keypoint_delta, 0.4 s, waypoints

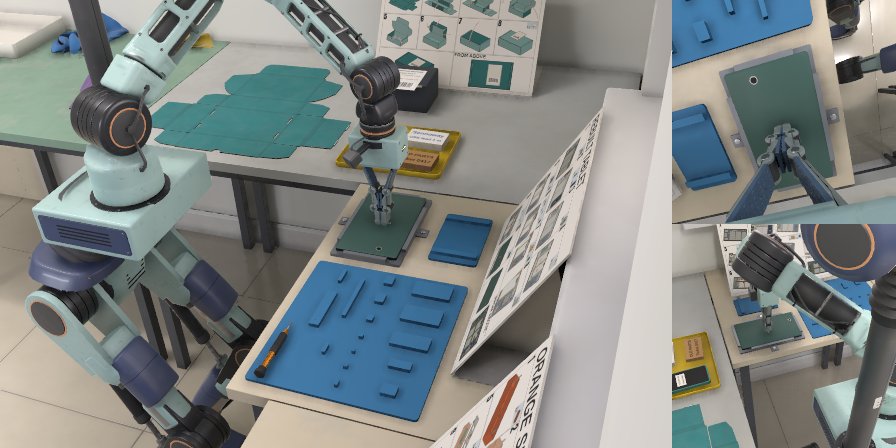R 26 829 1221, 0 100 0, -93 0 37, 0. Base. Camera 1642, -4 57 82, 100 8 0

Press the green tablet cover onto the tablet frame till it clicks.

R500504500502499498494499501 B500500500
